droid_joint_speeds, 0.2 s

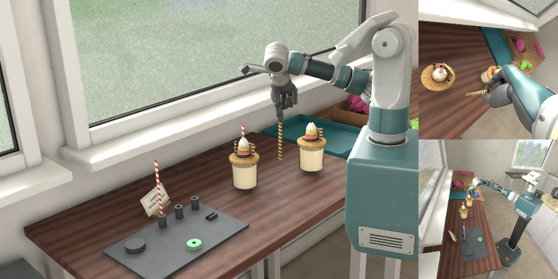R joints 114 83 -94 104 67 -116 90, 420 -481 263, -10 12 -99, 16 -98 -14, 1, tips 15 34 124, 16 56 125, 6 44 72, -10 41 64, -21 39 58. Torso joints 661. Base. Camera -36 1010 816, 40 -84 -37, -91 -41 -6

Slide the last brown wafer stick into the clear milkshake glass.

[1.51, -0.01, -1.43, -0.83, 0.02, 0.05, -0.44, 1.00, 0.000, 0.000, 0.000, 0.000, 0.000, 0.000, 0.000, 0.000, 0.000, 0.000, 0.000, 0.000, 0.000, 0.000, 0.000, -0.015, 0.000, 0.000, 0.00]
